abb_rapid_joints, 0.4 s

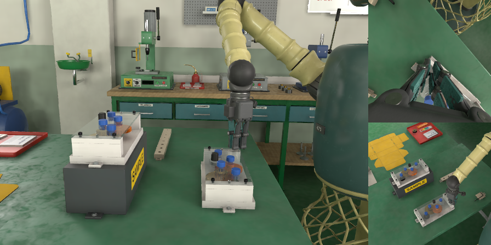R joints 133 22 57 129 117 57 68, 493 23 942, 0 0 -100, -34 94 0, 9. Torso joints 551. Base. Camera 761 1029 1271, -9 -97 -25, -100 8 2
MoveAbsJ [133.2,21.9,56.9,129.5,116.6,56.7,67.9], vmax, fine, tool0;
g_MoveTo 8.7;
Set_torso [551.1];
Set_base [0.0,0.0,0.0];

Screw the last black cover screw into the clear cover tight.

MoveAbsJ [139.0,17.1,51.2,129.1,122.4,50.3,103.3], vmax, fine, tool0;
g_MoveTo 0.2;
Set_base [0.0,0.1,0.0];
